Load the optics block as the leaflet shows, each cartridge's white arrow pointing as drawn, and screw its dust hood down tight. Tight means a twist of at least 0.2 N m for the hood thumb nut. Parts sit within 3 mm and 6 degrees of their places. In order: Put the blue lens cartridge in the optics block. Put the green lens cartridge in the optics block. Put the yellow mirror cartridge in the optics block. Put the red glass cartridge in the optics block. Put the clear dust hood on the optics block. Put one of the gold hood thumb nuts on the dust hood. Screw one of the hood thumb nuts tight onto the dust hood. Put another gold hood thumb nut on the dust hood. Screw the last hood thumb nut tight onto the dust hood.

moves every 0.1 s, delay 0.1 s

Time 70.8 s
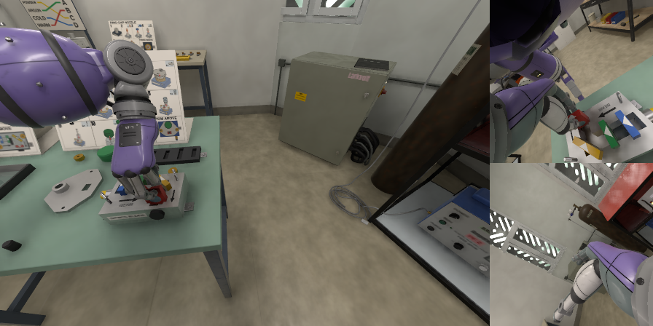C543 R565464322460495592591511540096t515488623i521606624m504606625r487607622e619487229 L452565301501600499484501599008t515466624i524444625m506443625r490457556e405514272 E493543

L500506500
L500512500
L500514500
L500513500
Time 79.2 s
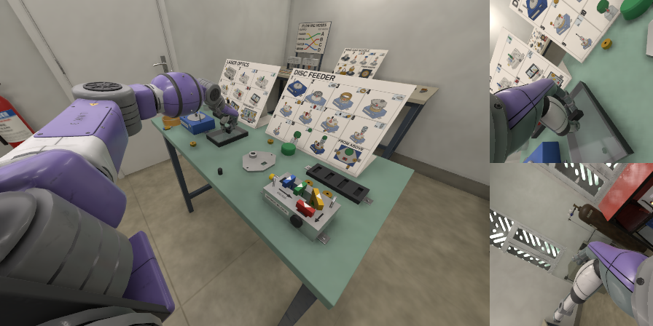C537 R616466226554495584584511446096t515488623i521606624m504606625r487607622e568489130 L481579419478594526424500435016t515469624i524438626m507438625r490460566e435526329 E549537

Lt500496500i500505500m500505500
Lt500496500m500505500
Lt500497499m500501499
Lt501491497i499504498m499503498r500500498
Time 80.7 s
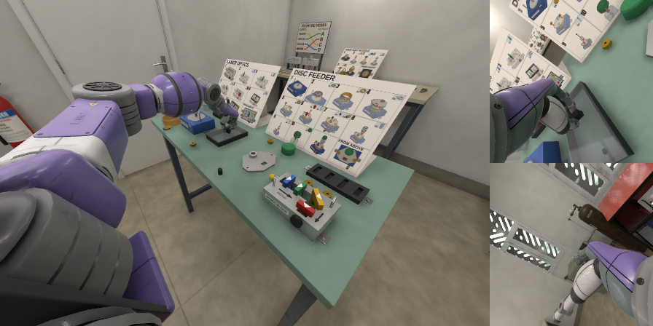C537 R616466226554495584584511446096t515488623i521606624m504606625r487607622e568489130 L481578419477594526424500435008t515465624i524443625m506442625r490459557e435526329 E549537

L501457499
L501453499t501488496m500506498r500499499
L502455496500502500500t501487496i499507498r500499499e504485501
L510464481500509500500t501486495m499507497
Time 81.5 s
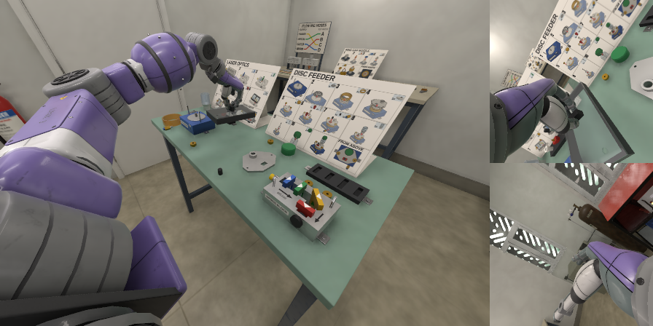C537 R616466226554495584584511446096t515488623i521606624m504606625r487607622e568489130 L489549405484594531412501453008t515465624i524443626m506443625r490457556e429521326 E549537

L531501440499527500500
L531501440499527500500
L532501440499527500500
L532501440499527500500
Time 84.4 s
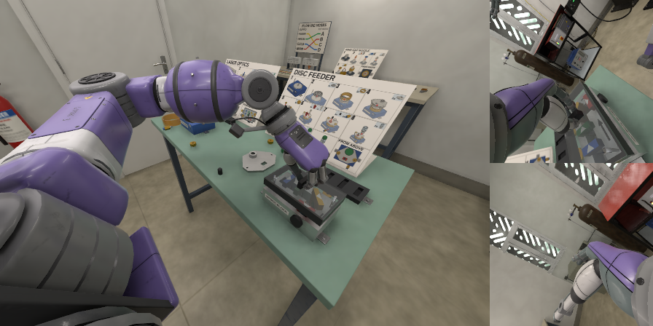C537 R616466226554495584584511446096t515488623i521606624m504606625r487607622e568489130 L537564319529594518436505577008t515465624i524443625m506443625r490457556e437522330 E549537

hold
hold
L500496500
L500493500
L500492500
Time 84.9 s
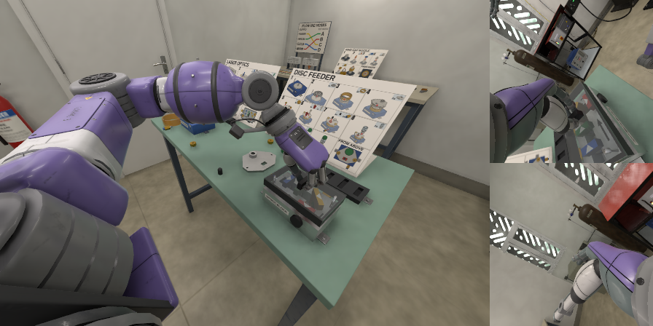C537 R616466226554495584584511446096t515488623i521606624m504606625r487607622e568489130 L537564319529594518436505577008t515465624i524443625m506443625r490457556e437522330 E549537

L500493500
L500495500
hold
hold
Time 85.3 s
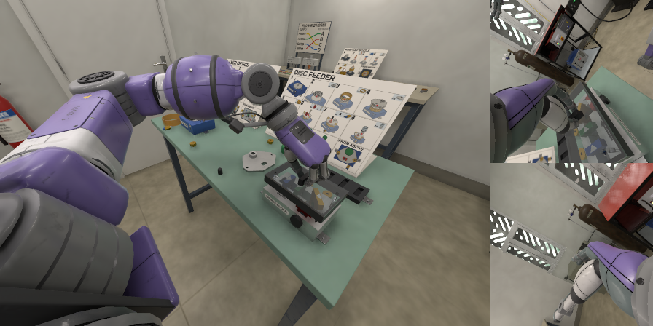C537 R616466226554495584584511446096t515488623i521606624m504606625r487607622e568489130 L537561319529594518436505577008t515465624i524443625m506443625r490457556e437522330 E549537

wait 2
L500502499501500500500
L500503498501499500500
L499503499
L499503500
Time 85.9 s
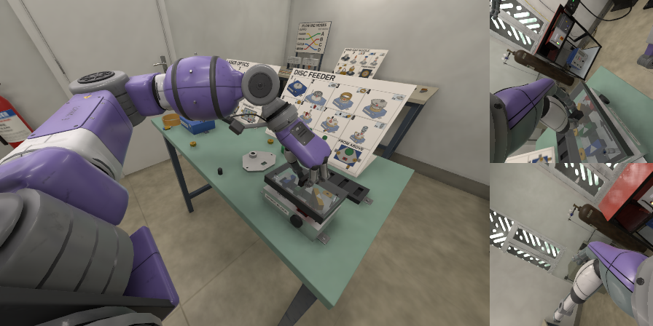C537 R616466226554495584584511446096t515488623i521606624m504606625r487607622e568489130 L537562319529594519436504577008t515465624i524443625m506443625r490457556e437522330 E549537

L500503500
L500504500
L500504500
L500504500
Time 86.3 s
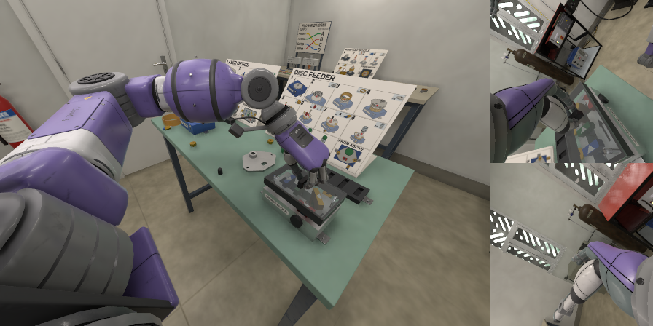C537 R616466226554495584584511446096t515488623i521606624m504606625r487607622e568489130 L537563319529594519435504576008t515465624i524443625m506443625r490457556e437522330 E549537

hold
hold
hold
L500503500
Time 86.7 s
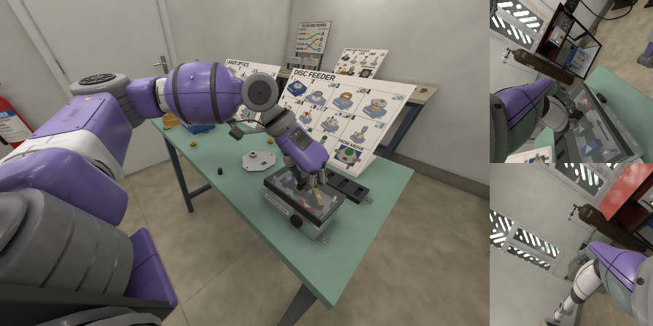C537 R616466226554495584584511446096t515488623i521606624m504606625r487607622e568489130 L537565319528594519435504576008t515465624i524443625m506443625r490457556e437523330 E549537

L500506500501499500500
L500506500
L500504500500500500500
L500503500
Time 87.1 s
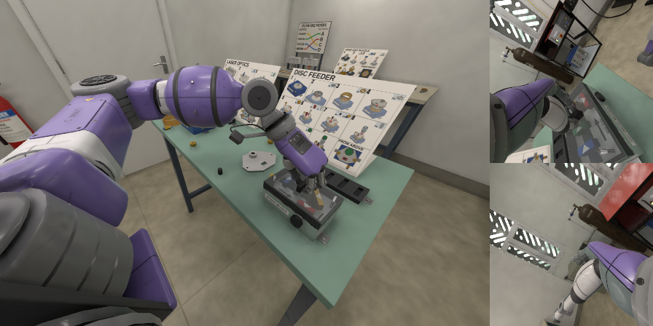C537 R616466226554495584584511446096t515488623i521606624m504606625r487607622e568489130 L537567319528594520435503576008t515465624i524443625m506443625r490457556e436523330 E549537

L500503500
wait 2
L500502500t501490497i499506498m500505498
Lt500497499i500502499m500502499
Lt500501500i500499500m500499500
Lt500501500i500498500
Lt500502500i500498500m500498500
Lt500502500i500497500m500497500
Lt500505500i500492501m500493500r500501502
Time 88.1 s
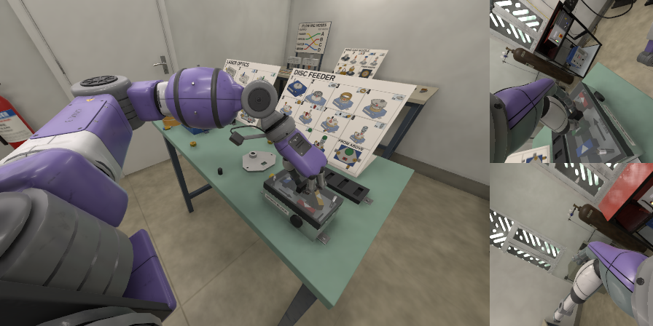C537 R616466226554495584584511446096t515488623i521606624m504606625r487607622e568489130 L537567319529594520435504576011t514467624i523442625m506441625r490457556e437523330 E549537

Lt501510500i500485500m500489500r500501505
Lt501511500i500479500m500487500r500501505
Li500481500r500501506
Li500486500r500501505
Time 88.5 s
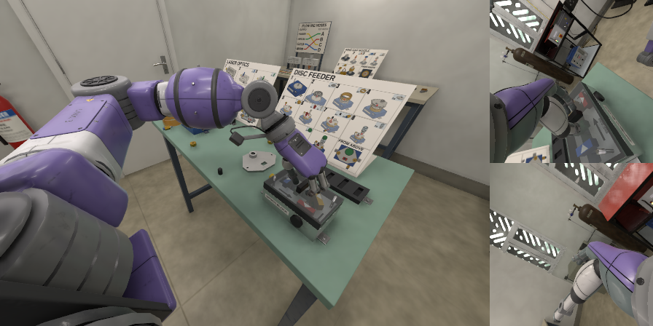C537 R616466226554495584584511446096t515488623i521606624m504606625r487607622e568489130 L537568319528594520435503576032t515476624i523430625m506430625r490458560e437523330 E549537

Lt500502500i501493500r500501504
Li501498500
Lt501500500i501498500m500501500r500500502
L500498500t501495499i500503500m500503499r499500500
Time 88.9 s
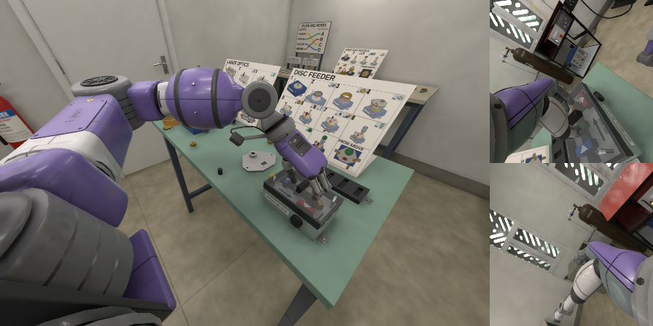C537 R616466226554495584584511446096t515488623i521606624m504606625r487607622e568489130 L537568319528594520435503576044t515480624i524417625m506425625r490460565e437523330 E549537

L500489501500499500500t501489498i500506500m500505498r500500497
L500480505499495500500t501486497i499509500m500506498r500500497
L499478518498482501500t500490498r500500497
L498481533496469501500t499510502i500504501m501495502r500500503e491493495
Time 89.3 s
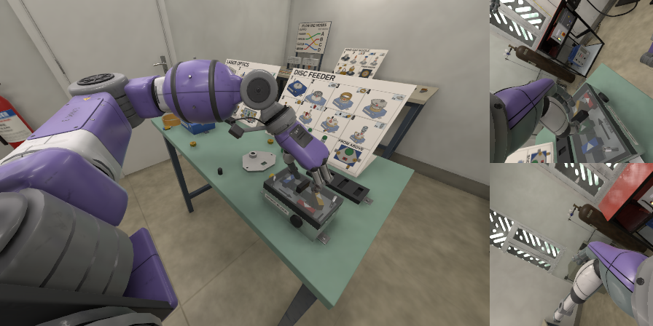C537 R616466226554495584584511446096t515488623i521606624m504606625r487607622e568489130 L537563320528594520433504574030t516471622i523422625m506430624r490460563e436523330 E549537

L498489543495460501500
L498496548494455501500
L498500551494452501500m500499500
L498500552494452501500
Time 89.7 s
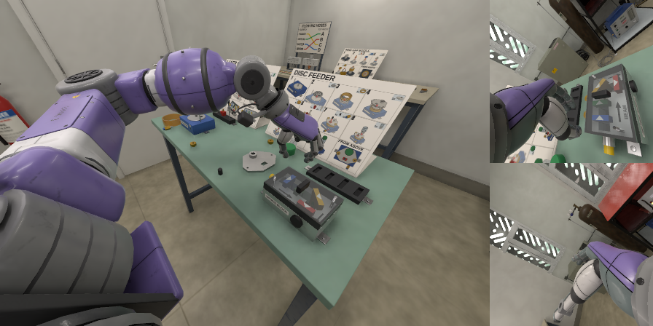C537 R616466226554495584584511446096t515488623i521606624m504606625r487607622e568489130 L535558340510597524402506517039t515480624i523426626m507426625r490460566e434521328 E549537

L498500553494452500500
L497500552495453499500e517490505
L497500553496452498500
L497499552497452497500
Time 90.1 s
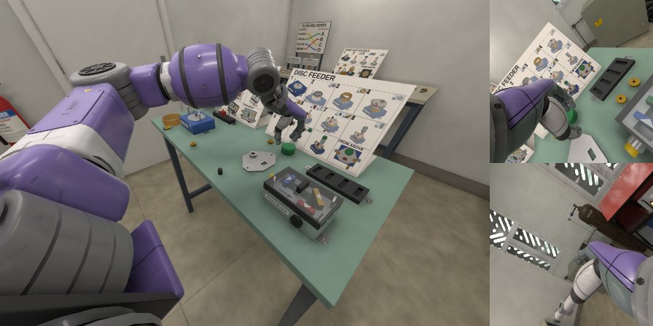C537 R616466226554495584584511446096t515488623i521606624m504606625r487607622e568489130 L533558363496599516415505448040t515480624i523426626m507426625r490460566e439518330 E549537

L496500552497453496500
L496500552497453496500e537492506
L496501552497452495500e543492505
L496501551498453495500e549494503
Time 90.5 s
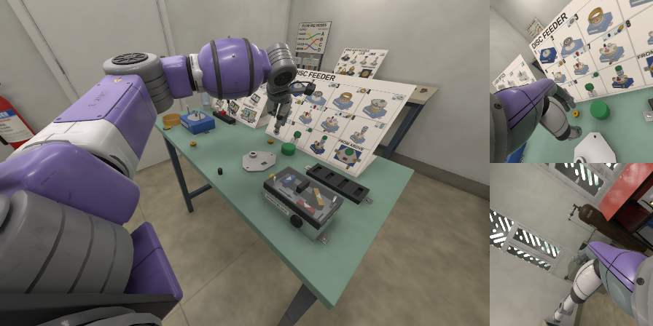C537 R616466226554495584584511446096t515488623i521606624m504606625r487607622e568489130 L531558385494600505470503405040t515480624i523426626m507426625r490460566e453515333 E549537

L496506546499457496500e550499500
L497511539499464496500e550504498
L498520526499476497500
L499529512500488499500
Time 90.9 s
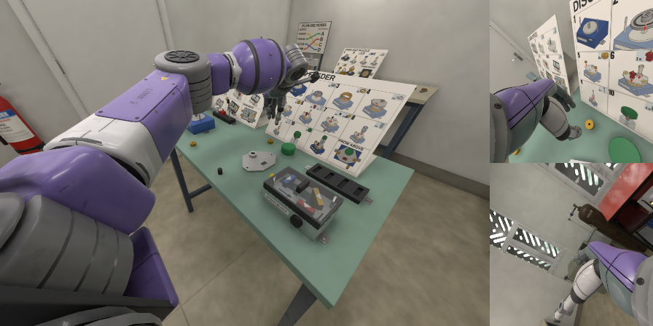C537 R616466226554495584584511446096t515488623i521606624m504606625r487607622e568489130 L529561404500600500529500404040t515480624i523426626m507426625r490460566e474514334 E549537

L500535504
L500534501
L500527500
L500518500
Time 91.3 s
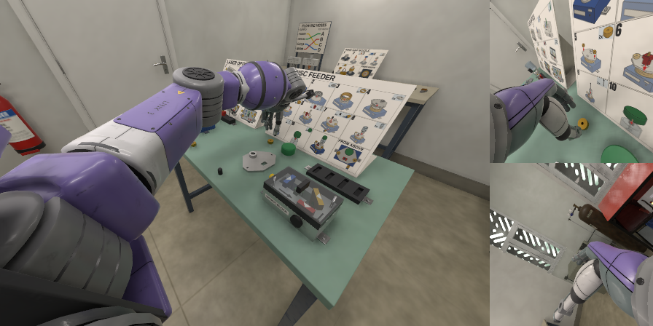C537 R616466226554495584584511446096t515488623i521606624m504606625r487607622e568489130 L529575405500600500535500406040t515480624i523426626m507426625r490460566e479521334 E549537

L500510500
hold
hold
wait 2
L499506499500499500500
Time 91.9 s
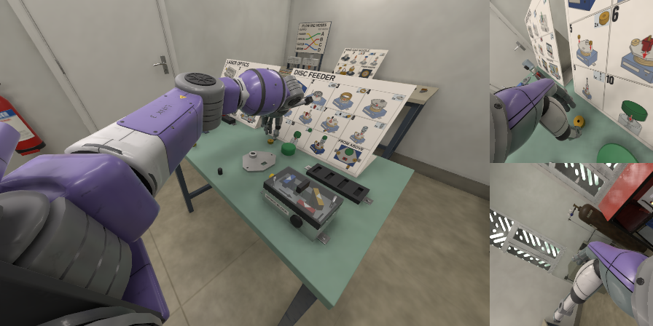C537 R616466226554495584584511446096t515488623i521606624m504606625r487607622e568489130 L529578406500600500535500406040t515480624i523426626m507426625r490460566e479523334 E549537

L499511499
L499513500500499501500
L499513500
L500511500
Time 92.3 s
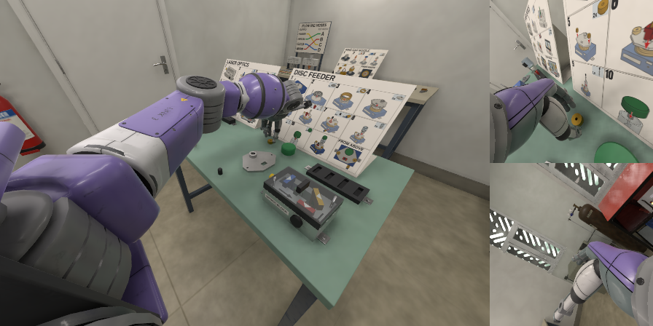C537 R616466226554495584584511446096t515488623i521606624m504606625r487607622e568489130 L529581405500600500536500407040t515480624i523426626m507426625r490460566e479525334 E549537

L500507500
L501504500
hold
hold
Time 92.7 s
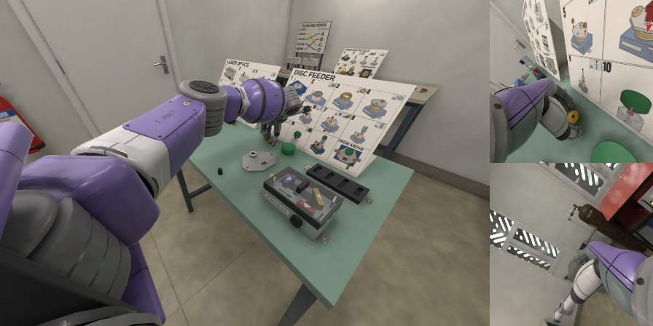C537 R616466226554495584584511446096t515488623i521606624m504606625r487607622e568489130 L529586405499600500537500407040t515480624i523426626m507426625r490460566e480527334 E549537

hold
Lt500494500i500506500m500505500
hold
Li500506500m500505500
Lt500496500i500506500m500505500
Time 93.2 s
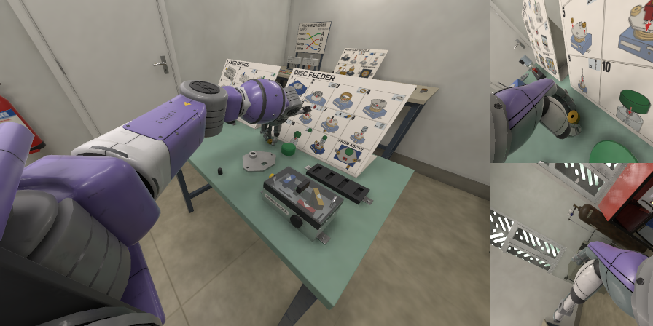C537 R616466226554495584584511446096t515488623i521606624m504606625r487607622e568489130 L529586405499600500537500407030t515476624i523431626m507430625r490460566e480527334 E549537

Lt500496500i500506500m500505500
Lt500496500i500506500m500505500
Lt500495500m500505500
Lt500501500i500501499m500505500
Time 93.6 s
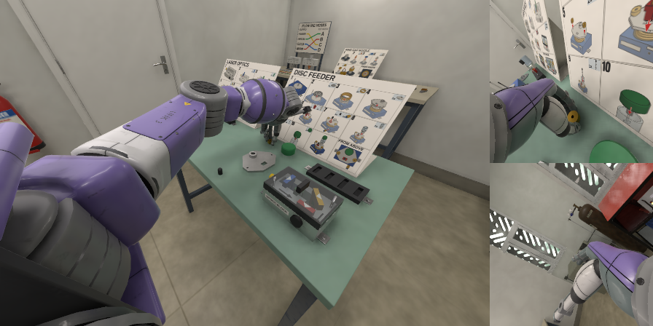C537 R616466226554495584584511446096t515488623i521606624m504606625r487607622e568489130 L529586405499600500537500407022t515473625i524437626m507436625r490460566e480527334 E549537

Lt500496499i500504499m500501499
Lt501490497i499506498m500503498r500500498
Lt501487496i499507498r500500497
Lt501488497
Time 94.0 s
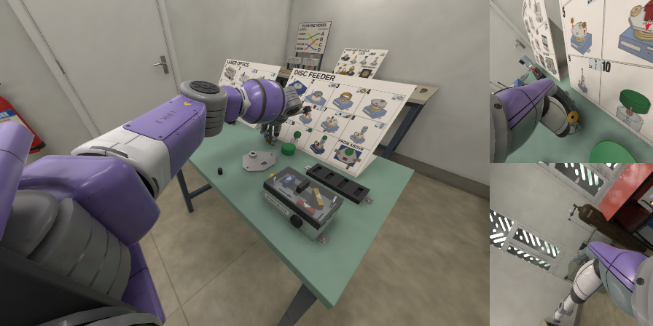C537 R616466226554495584584511446096t515488623i521606624m504606625r487607622e568489130 L529586405499600500537500407020t515472624i524438626m507437625r490460565e480527334 E549537

Lm499505498r500500497
Lr500500497
Lt503489497i499507498
Lt503488497r500500497
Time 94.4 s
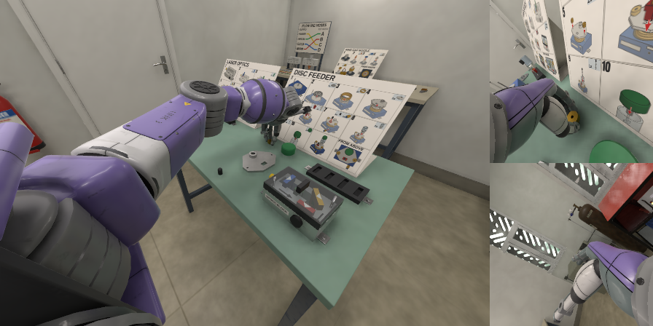C537 R616466226554495584584511446096t515488623i521606624m504606625r487607622e568489130 L529586405499600500537500407019t514472624i524438625m506437625r490460561e480527334 E549537

hold
Lr500499497
Lt502487497
L500501500i498508498r500499498
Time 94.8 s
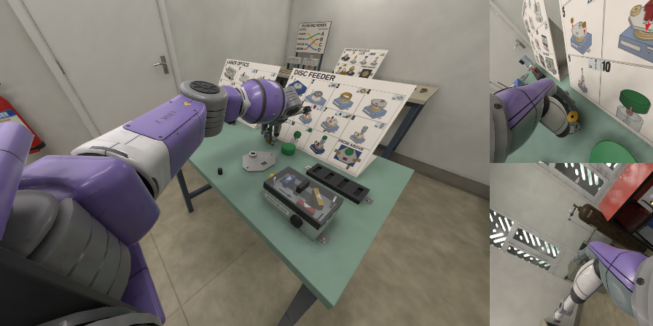C537 R616466226554495584584511446096t515488623i521606624m504606625r487607622e568489130 L529586405499600500537500407019t515471624i524438626m506437625r490459559e480527334 E549537

L500495500r500499498
L500485500e498490499
L500473500t502487496m500505498r500499499e498483499
L500462500t502486496i499509497
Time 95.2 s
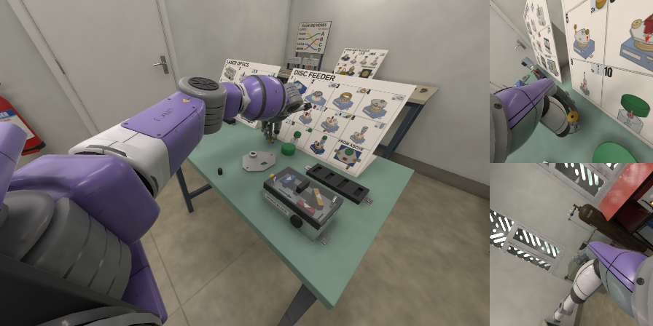C537 R616466226554495584584511446096t515488623i521606624m504606625r487607622e568489130 L529583405500600500537500407019t515471624i524438626m506437625r490458556e479525334 E549537

L501456497r500499500
L502455491500499500500
L506461477500496500500i498509497m500506498
L511474458500493500500
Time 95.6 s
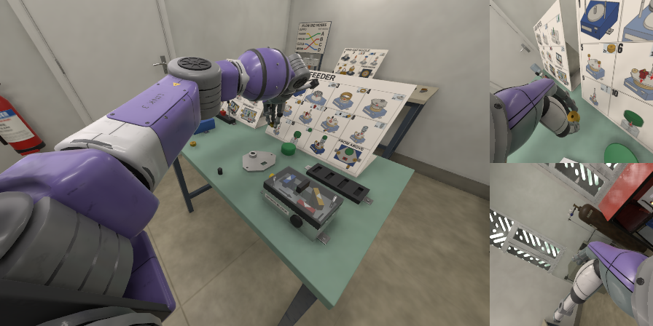C537 R616466226554495584584511446096t515488623i521606624m504606625r487607622e568489130 L530563402500600501538501407019t514471624i525438626m506437625r490457556e478517334 E549537

L514488443499491500500e496487499
L516497437499490500500e500490498
L516500435499489501500e507493497
L517501434499489501500e514491495
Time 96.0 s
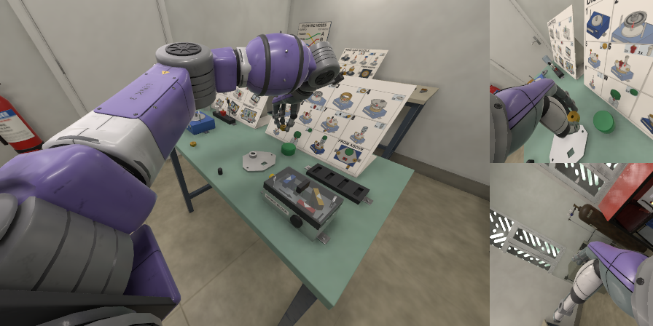C537 R616466226554495584584511446096t515488623i521606624m504606625r487607622e568489130 L536558378500600501550501413019t514471624i524438626m506437625r490457556e476511333 E549537

L518501435499490500500e520481491
L517501436499490500500e524475487
L516500436499489501500e528476484
L516501434499489501500e532480482
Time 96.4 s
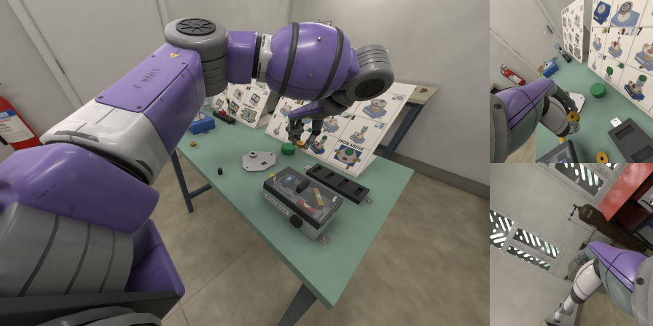C537 R616466226554495584584511446096t515488623i521606624m504606625r487607622e568489130 L543558350500600501563501422019t514471624i524438626m506437625r490457556e483504329 E549537

L517501434499489501500e533479478
L517501435498489500500e534480475
L515503441498490500500e533482473
L512508452499492500500t503486496e527490478
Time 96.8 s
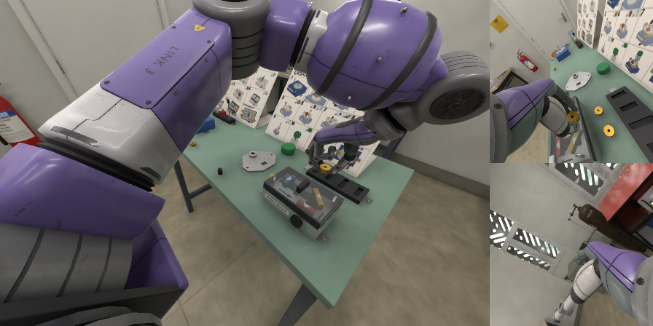C537 R616466226554495584584511446096t515488623i521606624m504606625r487607622e568489130 L551558323500600501574500433019t514471624i524438626m506437625r490457556e497495320 E549537

L508511467499495500500
L504512485
L501509497499499500500
L500505500
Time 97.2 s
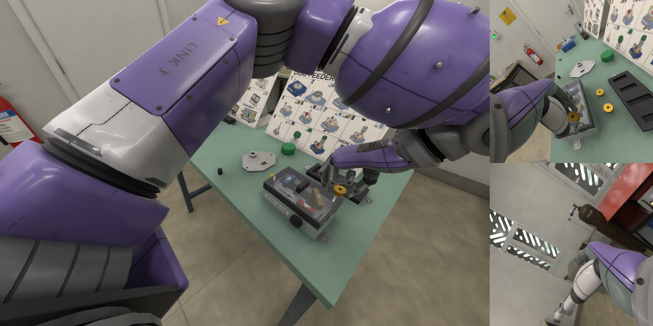C537 R616466226554495584584511446096t515488623i521606624m504606625r487607622e568489130 L554563311500600500578500438019t515471624i524438626m506438625r490457556e506493314 E549537

hold
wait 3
L499500500
hold
L499501500
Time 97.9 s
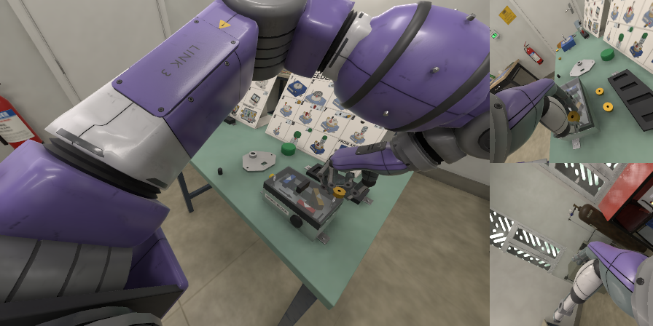C537 R616466226554495584584511446096t515488623i521606624m504606625r487607622e568489130 L554563311500600500578500438019t515471624i524438626m506438625r490457556e506494314 E549537

L499503500
L500504500
L500503500
L500503500
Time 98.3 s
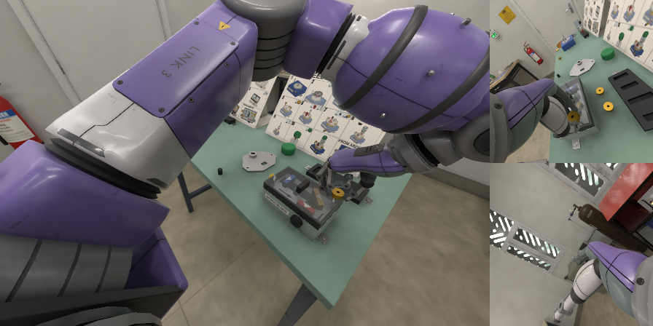C537 R616466226554495584584511446096t515488623i521606624m504606625r487607622e568489130 L553564311500600500578500438019t515471624i524438626m506438625r490457556e506494315 E549537

L500503500
hold
hold
hold
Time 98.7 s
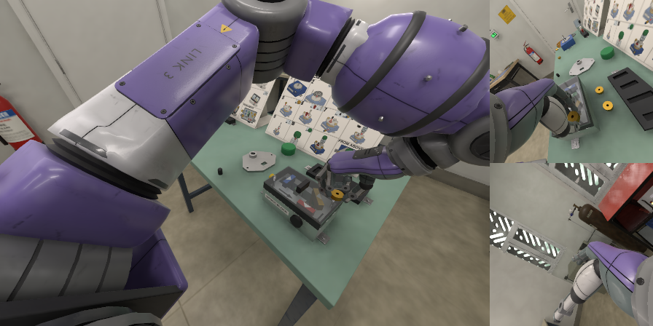C537 R616466226554495584584511446096t515488623i521606624m504606625r487607622e568489130 L553565311500600500578500438019t515471624i524438626m506438625r490457556e506495315 E549537

L500502500
L500504500
L500505500
L500504500
hold
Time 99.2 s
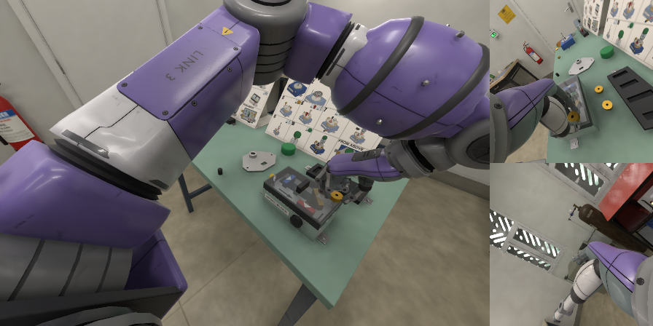C537 R616466226554495584584511446096t515488623i521606624m504606625r487607622e568489130 L553567311500600500578500438019t515471624i524438626m506438625r490457556e507496315 E549537

hold
hold
L500493500
L500485500
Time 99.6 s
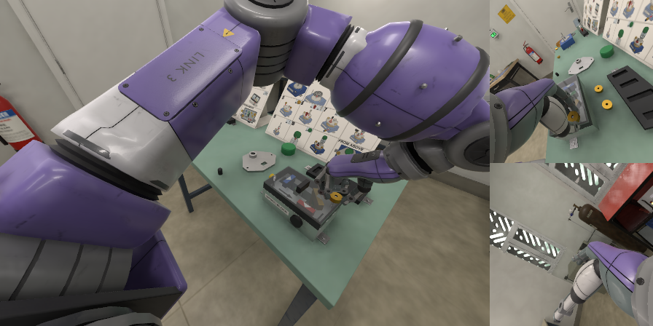C537 R616466226554495584584511446096t515488623i521606624m504606625r487607622e568489130 L553567311500600500578500438019t515471624i524438626m506438625r490457556e507496315 E549537

L499479504
L497478513500502500500
L492485533500506500500i498510497e480492508
L487495551500509500500
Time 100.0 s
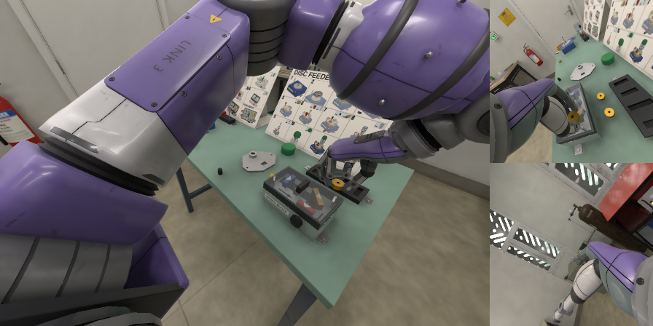C537 R616466226554495584584511446096t515488623i521606624m504606625r487607622e568489130 L553559314500600500578500437019t515471624i524438626m506438625r490457556e504493315 E549537

L484499561500510500500
L484500563500510500500
L485500562501510500500e473506514
L484501562501510500500e475510514
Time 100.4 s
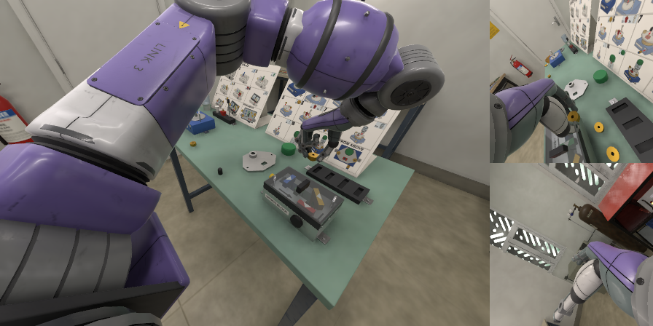C537 R616466226554495584584511446096t515488623i521606624m504606625r487607622e568489130 L546558341500600499567499426019t515471624i524438626m506438625r490457556e491494323 E549537

L484500564501510500500e475516515
L484500564501510500500e478517513
L485500562501511500500e482520512
L485500562501511500500e486517509
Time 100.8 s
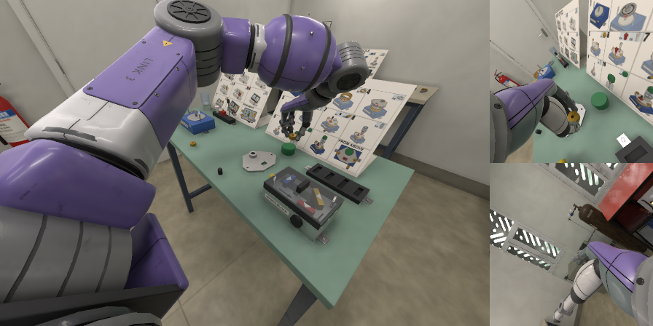C537 R616466226554495584584511446096t515488623i521606624m504606625r487607622e568489130 L538558368499600499555500416019t515471624i524438626m506438625r490457556e481499328 E549537

L484501564501510499500e492513506
L485502562501510499500e499512504
L486508557501509500500e504516503
L489516546501508500500e508518503
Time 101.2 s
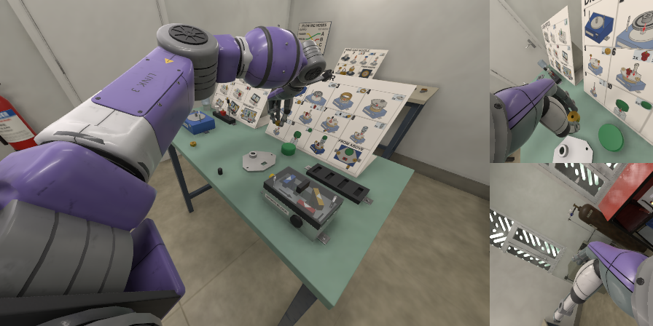C537 R616466226554495584584511446096t515488623i521606624m504606625r487607622e568489130 L531559395499600499541499409019t515471624i524438626m506438625r490457556e478506331 E549537

L494525527e505516502
L498533511502502499500
L501536503
L501536501
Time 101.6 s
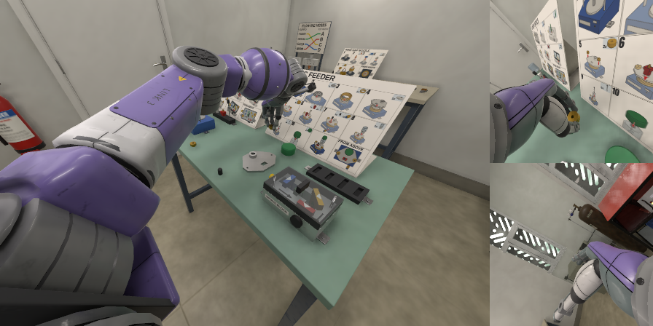C537 R616466226554495584584511446096t515488623i521606624m504606625r487607622e568489130 L529570405500600500536500407019t515471624i524438626m506438625r490457556e480513333 E549537

L500533500500500500500
L500529499
L500520500
L500512500
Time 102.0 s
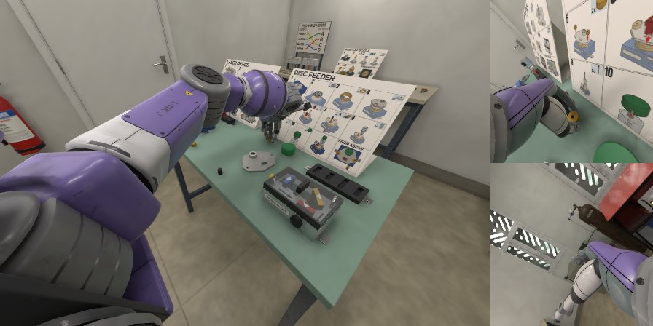C537 R616466226554495584584511446096t515488623i521606624m504606625r487607622e568489130 L529584405500600500536500407019t515471624i524438626m506438625r490457556e481520334 E549537

hold
hold
hold
L500501500t502489497i498508497m500504498
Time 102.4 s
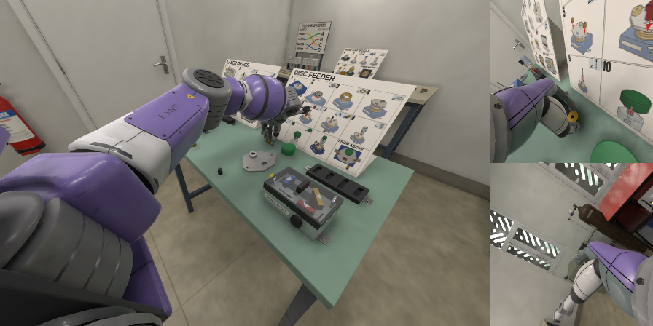C537 R616466226554495584584511446096t515488623i521606624m504606625r487607622e568489130 L529586405500600500536500407019t515471624i524438626m506438625r490457556e481522334 E549537

Lt501496499i499503499m500501499
Lt500501500i500499500m500499500
L501500500t500501500i500498500
Lt500501500i500498500m500498500
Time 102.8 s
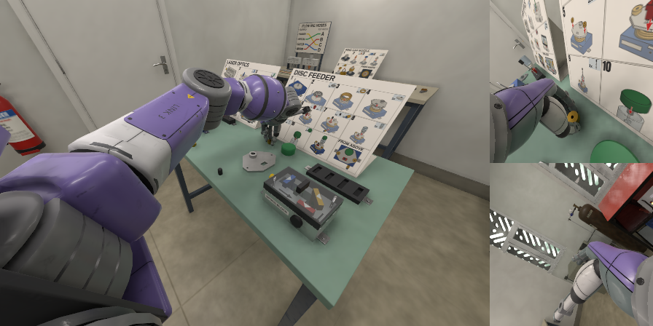C537 R616466226554495584584511446096t515488623i521606624m504606625r487607622e568489130 L529586405500600500536500407021t514473624i524437626m506437625r490457556e481522334 E549537

Lt500502500i500498500m500497500
Lt500505500i500493500m500494500r500501502
Lt501509500i500489500m500491501r500501505
Lt501506500i500491500r500503507
